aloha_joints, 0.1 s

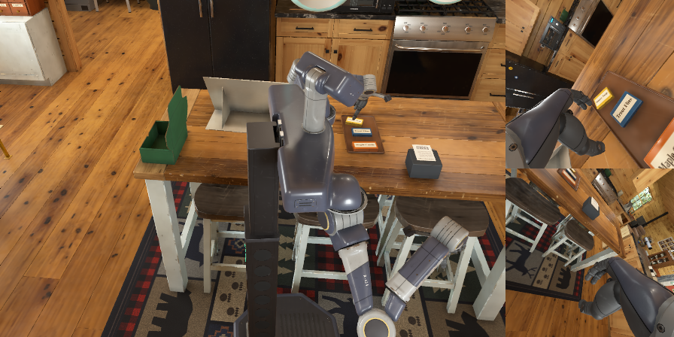R joints 72 59 -64 118 78 -87 -32, 415 -244 163, 19 -9 -98, 47 88 1, 39, tips 15 20 124, 24 74 125, 6 74 125, -10 40 66, -22 39 60. L joints 88 98 -107 80 61 -69 64, 365 642 132, -24 9 -97, -38 -93 0, 75, tips 15 -2 124, 24 -92 125, 6 -92 125, -10 -40 66, -22 -39 59. Torso joints 657. Base. Camera -178 -1046 1170, 3 78 -62, 100 -5 -2
[1.545, 1.713, -1.863, 1.392, 1.073, -1.209, 1.118, 0.78, 0.015, -0.002, 0.124, 0.024, -0.092, 0.125, 0.006, -0.092, 0.125, -0.010, -0.040, 0.066, -0.022, -0.039, 0.059, 1.262, 1.024, -1.124, 2.064, 1.368, -1.524, -0.551, 0.41, 0.015, 0.020, 0.124, 0.024, 0.074, 0.125, 0.006, 0.074, 0.125, -0.010, 0.040, 0.066, -0.022, 0.039, 0.060, 0.657, 0.000, 0.000, 0.000]

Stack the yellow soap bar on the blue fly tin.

[1.506, 1.685, -1.859, 1.280, 1.063, -1.252, 1.147, 0.78, 0.015, -0.003, 0.124, 0.024, -0.092, 0.125, 0.006, -0.092, 0.125, -0.010, -0.040, 0.066, -0.022, -0.040, 0.059, 1.263, 1.026, -1.122, 2.065, 1.370, -1.525, -0.551, 0.40, 0.015, 0.019, 0.125, 0.024, 0.074, 0.125, 0.006, 0.074, 0.125, -0.010, 0.040, 0.066, -0.022, 0.039, 0.060, 0.657, 0.000, 0.000, 0.000]
